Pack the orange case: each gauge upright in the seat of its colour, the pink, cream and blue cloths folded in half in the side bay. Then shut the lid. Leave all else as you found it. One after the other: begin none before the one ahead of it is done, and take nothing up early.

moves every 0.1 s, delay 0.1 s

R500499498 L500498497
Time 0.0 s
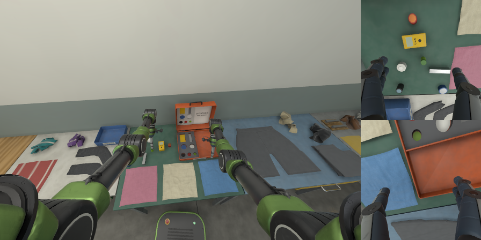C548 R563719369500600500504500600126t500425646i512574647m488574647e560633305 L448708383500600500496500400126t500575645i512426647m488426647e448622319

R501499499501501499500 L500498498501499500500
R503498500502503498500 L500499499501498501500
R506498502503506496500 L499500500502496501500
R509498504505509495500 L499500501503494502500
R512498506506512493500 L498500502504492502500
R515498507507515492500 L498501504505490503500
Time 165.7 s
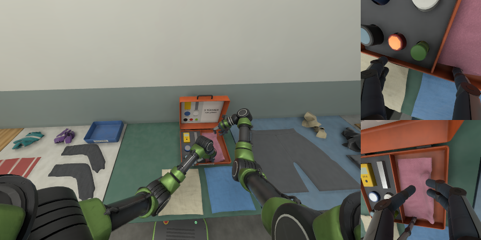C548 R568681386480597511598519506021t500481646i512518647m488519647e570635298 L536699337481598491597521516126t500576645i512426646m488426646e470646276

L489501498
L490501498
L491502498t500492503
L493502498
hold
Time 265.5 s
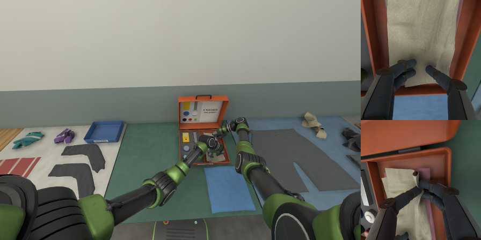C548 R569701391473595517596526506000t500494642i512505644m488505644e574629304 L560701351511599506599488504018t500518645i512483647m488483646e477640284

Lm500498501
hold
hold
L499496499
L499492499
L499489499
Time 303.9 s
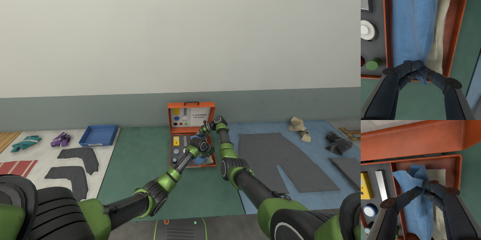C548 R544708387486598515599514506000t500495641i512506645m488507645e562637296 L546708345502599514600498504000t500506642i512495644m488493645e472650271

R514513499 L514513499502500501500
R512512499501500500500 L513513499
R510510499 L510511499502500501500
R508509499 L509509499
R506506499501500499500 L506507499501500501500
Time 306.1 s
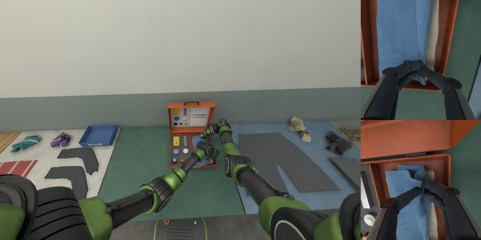C548 R551715388486598517599513506000t500495641i512506645m488507645e564635298 L553715345499598517600500504000t500506642i512495644m488493645e477647273

R483480498 L483481498498500497500
R482480498 L482480498498500498500
R481480498499500500500 L482480499498500498500
R481480498 L482481498498500499500
R481480498498500500500 L482481498498500499500
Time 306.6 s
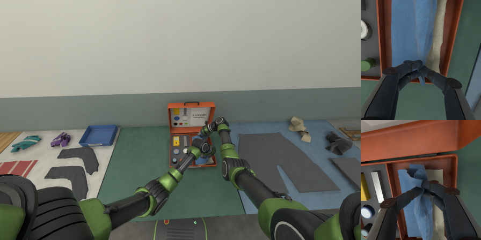C548 R544707387485598516599514505000t500495641i512506645m488507645e561638295 L547707345503599514600497505000t500506642i512495644m488493645e471650270

R481480498498500499500 L481481498498500499500
R480480498 L481481498
R479480498499500499500 L481481498
R479481498499500499500 L480482498499500499500
R479482498498500499500 L480483498498500499500
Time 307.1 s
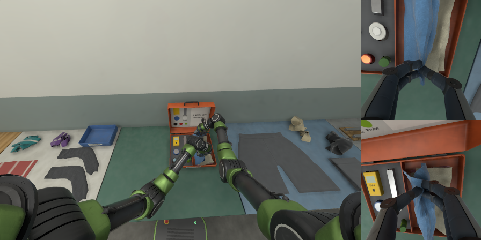C548 R537699387486598514599513505000t500495641i512506645m488507645e558639294 L539700345504599513600495505000t500506642i512495644m488493645e467652268

R478483498 L479484498
R478484498498499499500 L479484498498500500500
R476485498498499499500 L478486497498500499500
R476486498498498499500 L478486498498500499500
R475488497498498499500 L477487498498499499500
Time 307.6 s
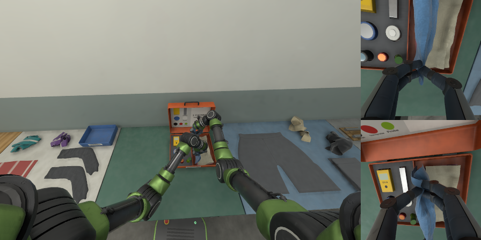C548 R528693387488599511599512505000t500495641i512506645m488507645e554638295 L532694344505599510600494505000t500506642i512495644m488493645e463653266

R475489497499498499500 L477487498498498499500
R475492497499498499500 L476490497498498499500
R474494498499498499500 L477493498498498499500
R475497498500498499500 L477497498499497500500
R477499498500497500500 L479500498499497500500
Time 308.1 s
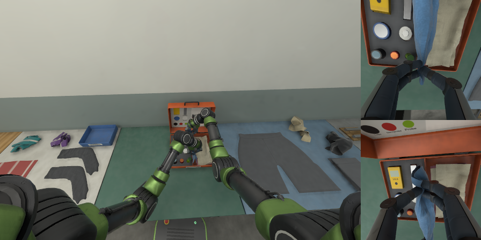C548 R519690386489599509599511508000t500495641i512506645m488507645e550637296 L523690344507599508599493507000t500506642i512495644m488493645e459654264

R482503498 L483504498
R486506498500498500500 L487506498500498500500
R492509498 L492508499
R496509499 L496509499
R498508499 L499508499
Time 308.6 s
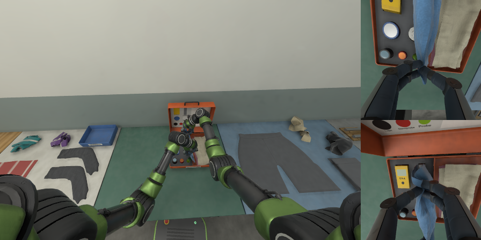C548 R513692386489599508599510510000t500495641i512506645m488507645e548636297 L517692344507600507599493511000t500506642i512495644m488493645e457655262

R499506499 L500506499
L500504499
hold
hold
hold
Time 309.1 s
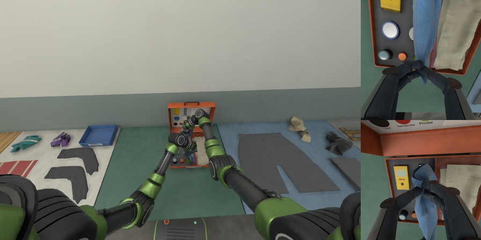C548 R512694386489599508599510510000t500495641i512506645m488507645e548636297 L517694344507600507599493511000t500506642i512495644m488493645e457655262

hold
hold
R501500499
L501499499
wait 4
R503500499 L502501499
R506502499501501500500 L505503499500501500500
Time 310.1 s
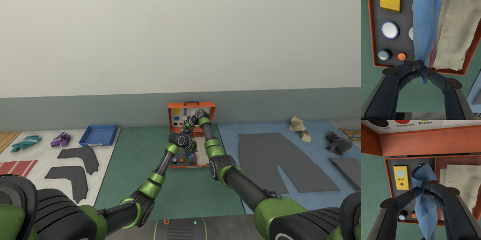C548 R512695386489599508599510510000t500495641i512506645m488507645e548636297 L517694344507600507599493511000t500506642i512495644m488493645e457655262

R511505499 L509506499501502500500
R514507499501502500500 L513508499
R517508499 L515509498501502500500
R518509499501502500500 L516509499501502500500
R518508499 L517509499501502500500
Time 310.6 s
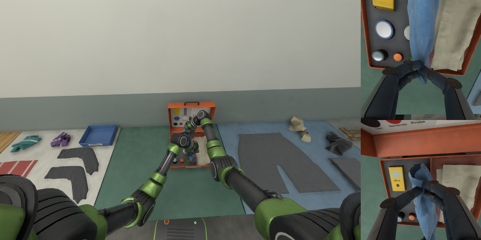C548 R516697386489599509599510509000t500495641i512506645m488507645e550637296 L521697344507599508599493509000t500506642i512495644m488493645e458655262

R519508499 L517508500501502500500
R519507500501501500500 L517508499501502501500
R519507500501501500500 L517508499
R519507500501502500500 L517508499501501501500
R519507500501502501500 L517507500501501501500
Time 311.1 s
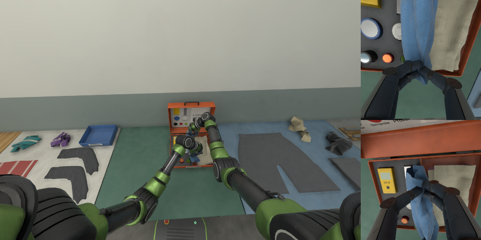C548 R524700386489599511599510507000t500495641i512506645m488507645e553638295 L527701344506599509600494506000t500506642i512495644m488493645e461654264

R518508500 L518507500502501501500
R518508500501501501500 L517508500
R518508500501501501500 L517509499
R518508500 L517508500502501501500
R518509499502500501500 L517508500
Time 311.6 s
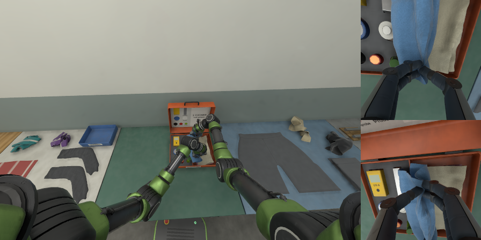C548 R531703386488599512599512506000t500495641i512506645m488507645e556638295 L534704344505599510600495505000t500506642i512495644m488493645e464653267

R518509499502500501500 L517509499502501501500
R518509499502500501500 L517509499
R518509500502501501500 L516509499502500500500
R517509500 L516509500502500501500
R517510500502500501500 L516510499502500501500
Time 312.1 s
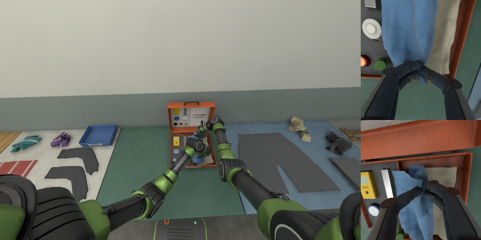C548 R539708387486598514599513505000t500495641i512506645m488507645e560638295 L542708345504599513600496504000t500506642i512495644m488493645e469651269

R517510500502500500500 L516510500
R516510499 L516510499501500501500
R516510500 L516510499
R516510500501500500500 L515509499502500501500
R515509500 L515508500
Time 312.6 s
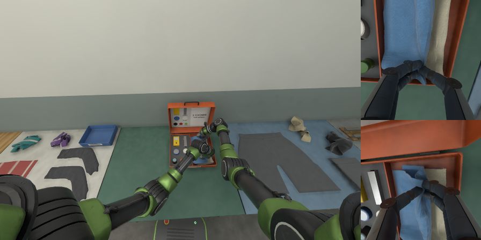C548 R546712387486598516599513505000t500495641i512506645m488507645e563637296 L548712345502599514600498504000t500506642i512495644m488493645e473649271

R514508499502500500500 L513508499502500501500
R512506499 L511507499
R510505499 L509505499502500501500
R507504499 L507504499
R505503499 L505502499501500501500
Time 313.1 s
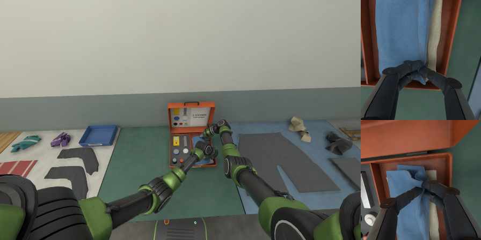C548 R551716387485597517599514506000t500495641i512506645m488507645e565636297 L553716345500599516600499504000t500506642i512495644m488493645e477647273

L503501499
L501500499
hold
hold
hold
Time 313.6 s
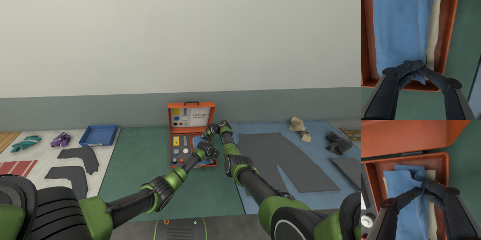C548 R552716387486597517599514506000t500495641i512506645m488507645e565635298 L554716345499599517600500504000t500506642i512495644m488493645e478647273

hold
R499498499 L498499499
R498498499
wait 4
R499499499500502500500
R499499499500505501500
R499499499499509502500
R499498499499512502500
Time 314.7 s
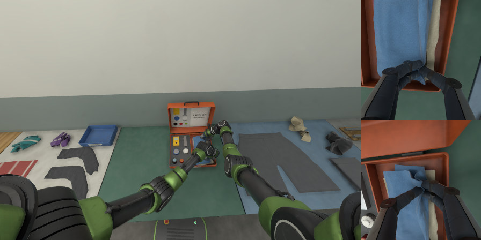C548 R552716387486597518599514504000t500495641i512506645m488507645e565636297 L554716345499599517600500504000t500506642i512495644m488493645e477647273

R499498499498513502500
R499499498498514502500
R499499499498514503500
R499500499498514503500 L499499499501500500500
R500499499499514503500
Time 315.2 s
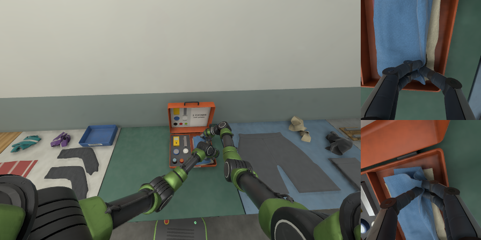C548 R552716387486597517597517485000t500495641i512506645m488507645e565639293 L554716345499599517600500504000t500506642i512495644m488493645e477647273

R499499499499515502500
R499499499499515502500
R499499499498514502500
R499498500498513503500
R499498500499511502500
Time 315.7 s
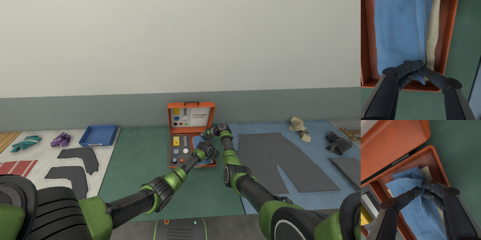C548 R552716387486597518592520466000t500495641i512506645m488507645e564642288 L554716345499598518600500504000t500506642i512495644m488493645e477647273

R499499500499509502500
R499499499500507501500
hold
R499499499500502500500
hold
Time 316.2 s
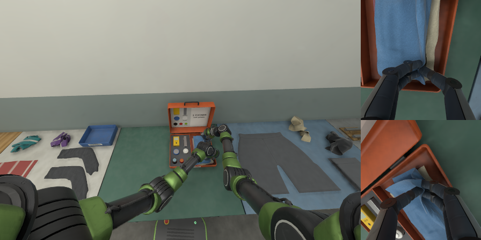C548 R552716387486597518587521456000t500495641i512506645m488507645e563644286 L554716345499598518600500504000t500506642i512495644m488493645e477647273

hold
hold
R500499500500498499500
R501499499501495499500 L500499499
R503499499501492498500
R504499499502489497500 L500500499500500499500
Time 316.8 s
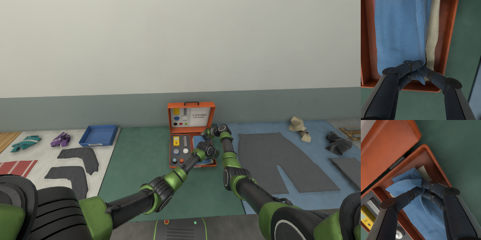C548 R552716387486597518588521458000t500495641i512506645m488507645e564643287 L554716345499598518600500504000t500506642i512495644m488493645e477647273

R505499499502487496500 L500500499
R506499499502487496500 L500501499
R506499499501486496500 L500500500500500499500
R506499499501486496500 L501500500500500498500
R506499499501486496500
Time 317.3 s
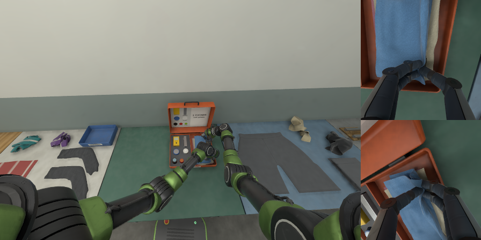C548 R555716387487598518595517474000t500495641i512506645m488507645e565640291 L555717345500598517600499504000t500506642i512495644m488493645e477647274

R506498499502487496500 L500500499
R505499498501489497500 L500501499500500499500
R504498498501491498500
hold
R501499499500497499500
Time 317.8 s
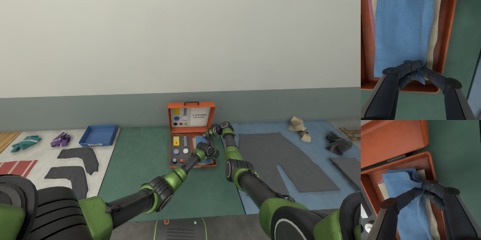C548 R557716387489598518599513490000t500495641i512506645m488507645e566638294 L555717346502598517600497504000t500506642i512495644m488493645e477647274

hold
R499499499
hold
hold
L500498499i500512494m500512494
R499498499t500507496i500493496m500492496 L501497499t500492496i500507497m500507497
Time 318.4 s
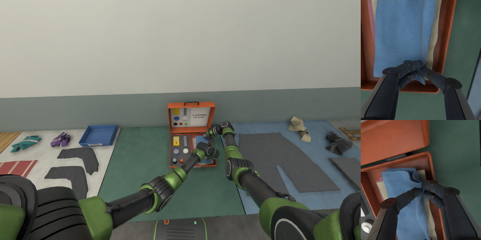C548 R558716387489598517599513491000t500495641i512506645m488507645e566638295 L555717346502598517600497504000t500506642i512495644m488493645e477647274

R499497499t500496502i500503500m500502500 L502496499t500503501i500497500m500497500
Rt500488504i500510502m500509502 L502496499t500511504i500489502m500491502
R499497499t500486504i500511502m500510502 Lt500513504i500488502m500490502
Rt500489503m500509502
Rt500495501i500504501m500504501 Lt500505501i500496501
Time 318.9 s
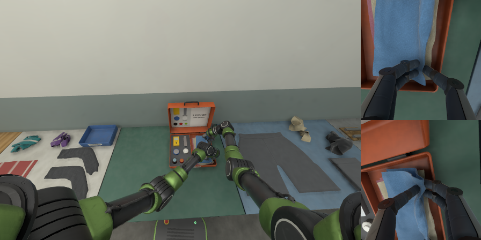C548 R558716387489598517599513491010t500486644i512513646m488513646e566638294 L556716346502598517600497504010t500514645i512487646m488487646e478646274

Lt500501500
Rm500501500
hold
Rm500501500
L499497499
R499497499m500502500 L499494499
R499495499 L499489499
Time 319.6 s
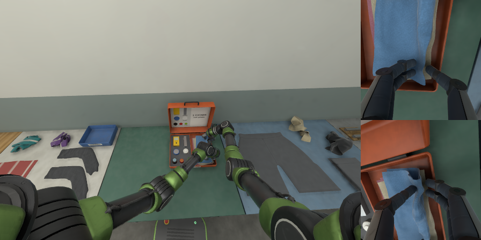C548 R558716387489598517599513491018t500481645i512517647m488517647e566638294 L556716346502598517600497504018t500518645i512483647m488483647e478646274

R499493498m500501500 L499484499
R499491498 L497478499502501499500
R499490498m500499500 L492475496504503499500
R499490498 L485472494508506498500
R498490499 L478471492512510498500
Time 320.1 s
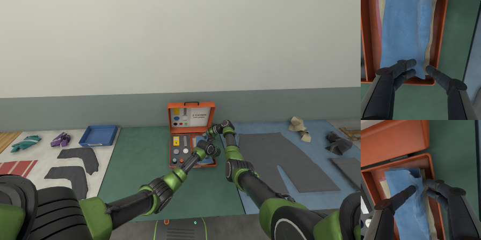C548 R557713388489598517599513490019t500481645i512517647m488517647e565639293 L554708345504598521600496500018t500518645i512483647m488483647e473649272

R498490499 L473470490516513498500
R497491499500499499500 L472470489517515500500
R496492498500498498500 L473471488518515502500
R495494498501497497500 L475473488518515504500
R494495498501497497500 L476475488517515506500
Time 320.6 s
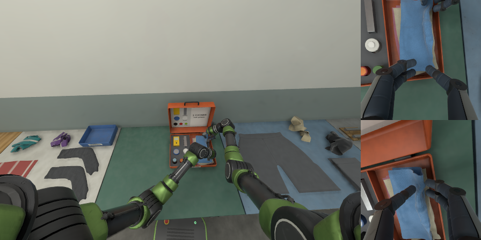C548 R557710387490598517599511493019t500481645i512517647m488517647e566639293 L545696342509591541598498482018t500518645i512483647m488483647e463655259

R494497498501497496500 L477476489517515508500
R493497498500498496500 L477476490517514509500
R493498498500498496500 L477477490516514510500
R493499497500498496500 L477477491516514511500
R492499497500498496500 L477477492516514512500
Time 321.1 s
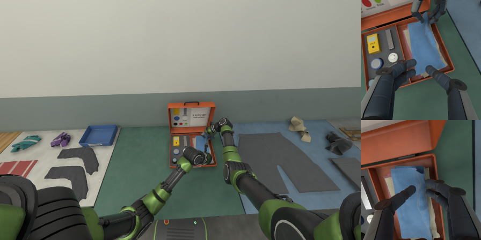C548 R555709387494598518600507496019t500481645i512517647m488517647e564640292 L537688339509582557593513465018t500518645i512483647m488483647e457657252

R492500497500498495500 L477477493516513512500
R492500498500498495500 L477478493516512513500
R493500498501498495500 L478479494516511513500
R493499498501498495500 L479480494516511514500
R493500497501498495500 L480481494516510515500
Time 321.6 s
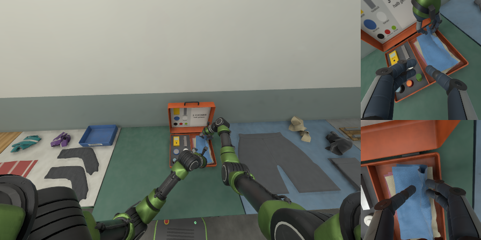C548 R552709386500598518600500499019t500481645i512517647m488517647e561641291 L527678337508567573580540455018t500518645i512483647m488483647e450658245

R494500498500498495500 L480481494515510516500
R494501498500498495500 L480481495515509516500
R494502498500498495500 L479480496514508517500
R493503498500498494500 L479480497513508518500
R493503497500498495500 L479479498512507519500
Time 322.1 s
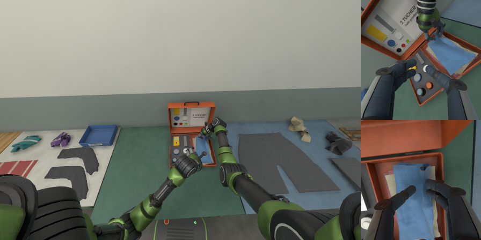C548 R550710386506598518600494502019t500481645i512517647m488517647e560641291 L520671336505554584565562456018t500518645i512483647m488483647e447658241

R494503497500498495500 L479478499511507519500
R494504497 L478477499510506520500
R494505498 L478477499510505520500
R494506498 L478477499510505521500
R495506498 L478478500510505521500
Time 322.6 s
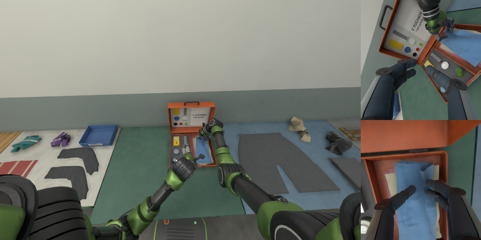C548 R548712385511598518599488504019t500481645i512517647m488517647e558642290 L511662336499541591539584462018t500518645i512483647m488483647e444658240

R496507498 L478478500510505520500
R496507498 L479478500510504519500
R497507498 L481479500510504518500
R498505499 L483482500509503516500
R499504499 L485484500508502514500
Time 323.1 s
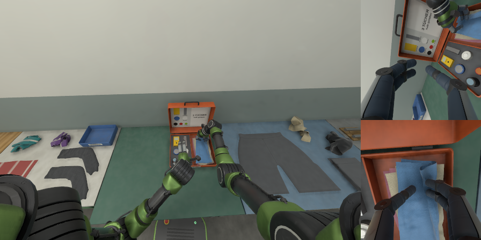C548 R547715385511598518599488504019t500481645i512517647m488517647e557641291 L503653336497528596513595473018t500518645i512483647m488483647e443658238

R499503499 L488488499506502511500
R499503499 L491490499505502508500
L494493499503501506500
hold
L498498499
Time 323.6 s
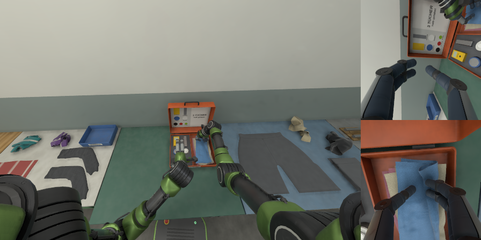C548 R546717385511598518599488504019t500481645i512517647m488517647e557641291 L499650336496522598502598478018t500518645i512483647m488483647e441658237

hold
hold
hold
R500499499
R501499499
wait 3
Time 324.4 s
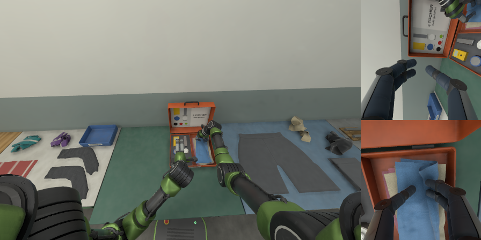C548 R547717385511598518599488504019t500481645i512517647m488517647e557641291 L499649336496521598501598479018t500518645i512483647m488483647e441658237

hold
R500499499500500499500
R499499499499500497500
R499499499498501495500
R498499498498501493500
R498499498497501492500
R498499498497501492500
